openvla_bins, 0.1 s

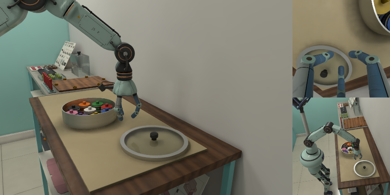R -85 71 931, -1 95 31, 47 -27 84, 45, tips 0 -31 146, 27 15 146, -27 15 146. Base. Camera 444, 1 -95 -30

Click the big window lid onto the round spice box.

144 135 119 128 128 128 81 128 128 128 128 128 128 128 128 128 128 128 128
